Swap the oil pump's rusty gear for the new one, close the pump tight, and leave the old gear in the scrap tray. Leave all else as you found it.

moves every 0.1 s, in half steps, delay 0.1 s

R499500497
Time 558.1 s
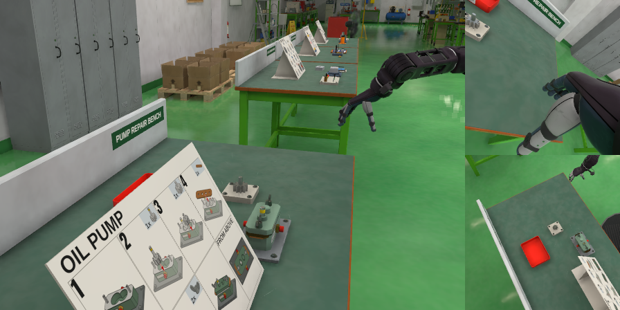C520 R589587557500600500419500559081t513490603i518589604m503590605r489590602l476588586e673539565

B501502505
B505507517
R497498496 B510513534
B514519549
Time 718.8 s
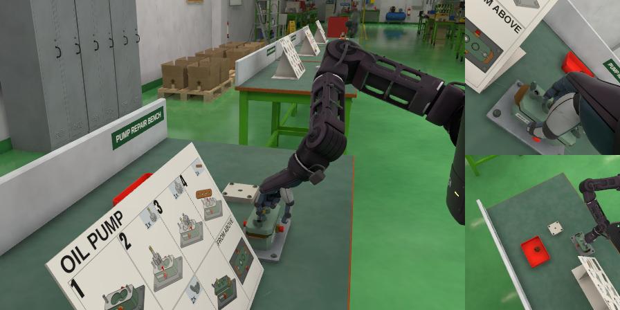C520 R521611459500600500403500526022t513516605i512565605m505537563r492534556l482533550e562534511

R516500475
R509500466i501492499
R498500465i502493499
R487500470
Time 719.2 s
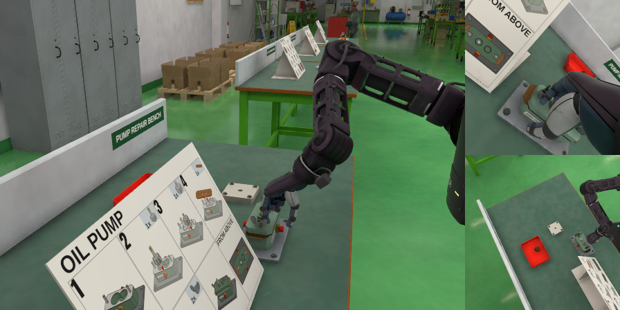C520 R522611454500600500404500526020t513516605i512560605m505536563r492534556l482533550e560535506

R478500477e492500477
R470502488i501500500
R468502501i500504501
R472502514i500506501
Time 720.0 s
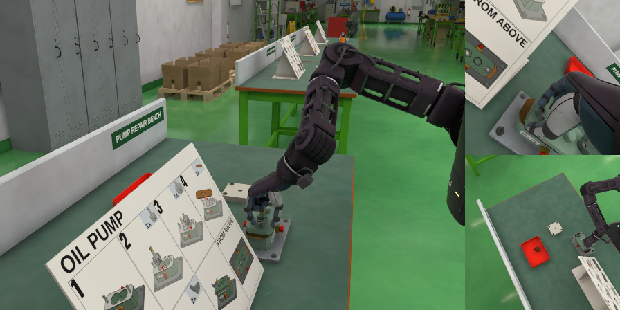C520 R515611457500600500403500526020t513516605i514561605m505537563r492534556l482533550e560536508

R524498518i498506500
R532498508e509490509
R533498498e504490500
R531500485i499496500e498494492
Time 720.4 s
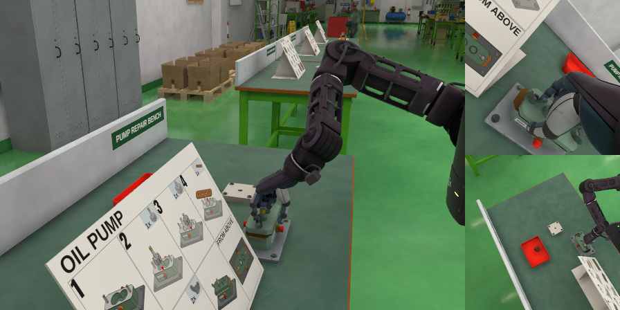C520 R520611459500600500403500526025t513516605i512571605m505537563r492534556l482533550e562534510

R522500476i499493500
R511500467i500490500
R500502466i501488500
R488502464i502488499
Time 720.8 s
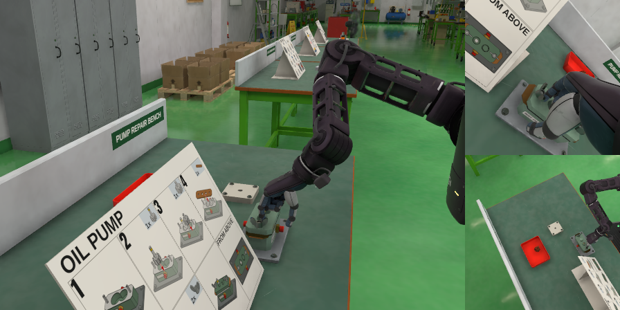C520 R522611456500600501404500527024t513516605i511569605m505537563r492534556l482533550e561534507

R476502469
R470500484i502495499
R470502500
R474502515i501503501
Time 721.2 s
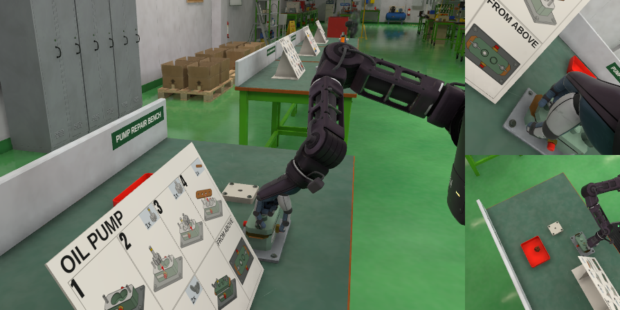C520 R518611451500600500403500526017t513516605i513555604m505536563r492534556l482533550e559536503

R480502524i500505501
R491500529i499507502e510496519
R503500529i499508501e513492523
R515500526i498507501
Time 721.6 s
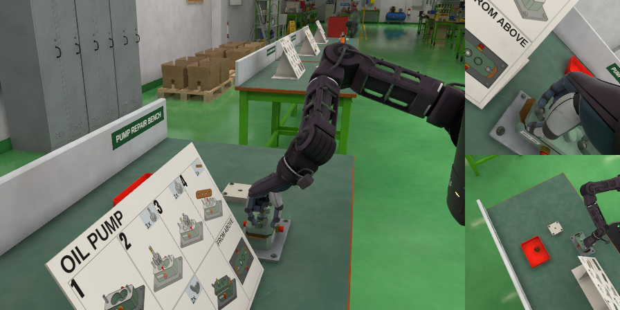C520 R514611456500600500403500526019t513516605i514558605m505537563r492534556l482533550e560536506

R525498521i498506500
R535498512
R537498499
R531498489i499496500
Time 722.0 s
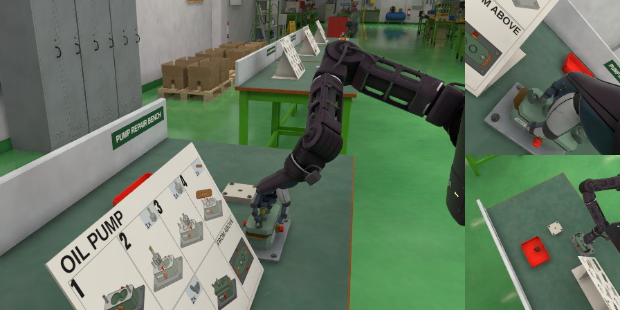C520 R520611460500600500403500526024t513516605i513569606m505537563r492534556l482533550e562535510

R521498482i499493500
R513500475i500491500
R508500473i501490499
R499500472i502488499
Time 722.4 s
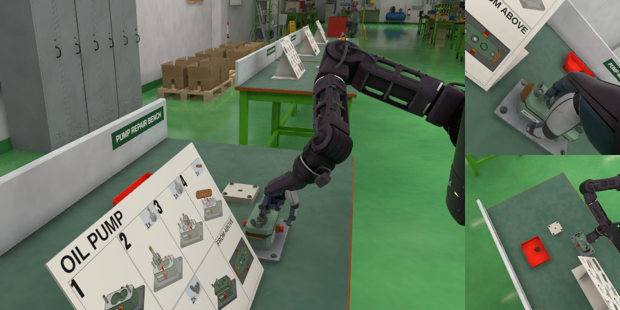C520 R523611456500600500404500527025t513516605i511570606m505537563r492534556l482533550e561535508

R495500472i502487499
R499498472i502487499e494496481
R502498471i503488499
Ri503487499
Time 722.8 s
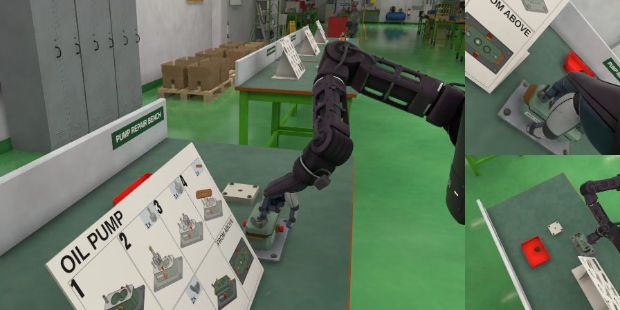C520 R523611455500600500404500528023t513516605i511567605m505537563r492534556l482533550e560535506

Ri503486498
hold
Ri504485498
hold
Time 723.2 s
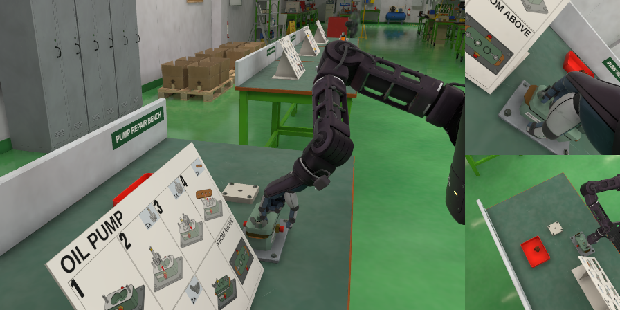C520 R522611455500600501404500529023t513516605i511566605m505537563r492534556l482533550e560535505

Ri504485498
R503498486i504484498
R504498497
R503488506i504484498
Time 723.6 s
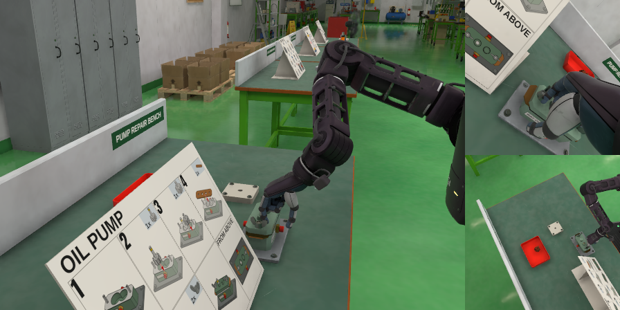C520 R522611455500600500404500528020t513516605i512561605m505536563r492534556l482533550e560534506

R504474509i504489498
R513456526t500488500i501513502
R531444544t500484500i498526503
R545442559i497526502e559454564
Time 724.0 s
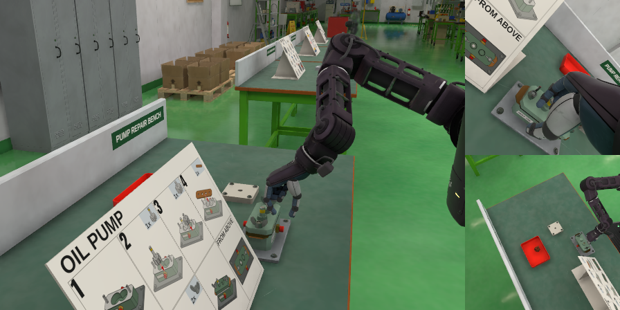C520 R526603461500600500403500526029t513508605i515563606m505537563r492534556l482533550e567529514

R555446566i498515499e570458568
R559448568i499506499e579468572
R559452568e586478572
R547460555
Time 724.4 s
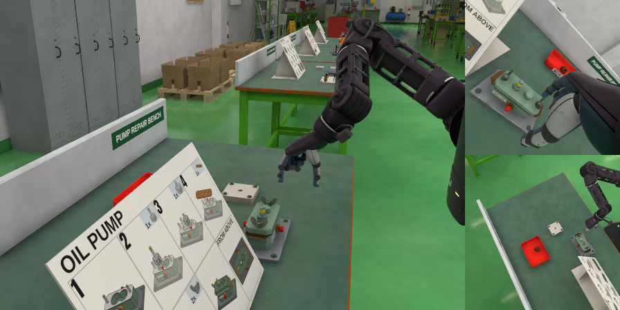C520 R536593474499600500403499526045t512500605i513578606m505537563r492534556l482533550e578523525

R535472537
R519484519
hold
hold
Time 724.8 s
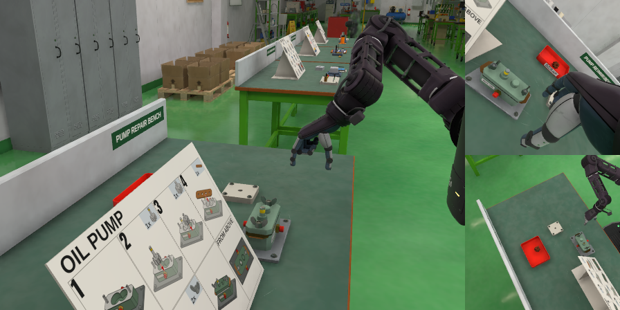C520 R543588482500600500403500526045t513500605i513579606m505537563r492534556l482533550e591521535

hold
hold
hold
hold
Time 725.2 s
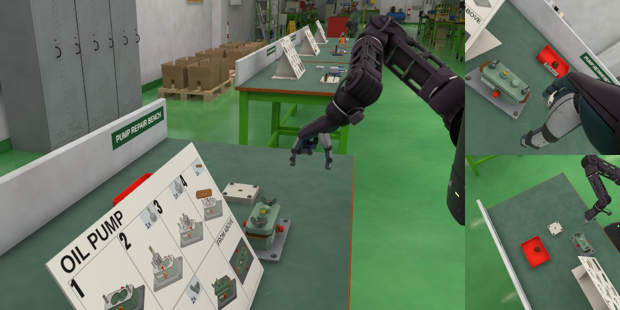C520 R542588482500600500403500526045t513500605i513579606m505537563r492534556l482533550e591521535

hold
hold
hold
hold
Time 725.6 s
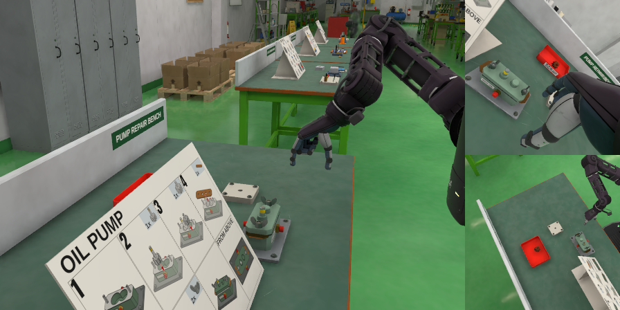C520 R542588482500600500403500526045t513500605i513579606m505537563r492534556l482533550e591521535

done
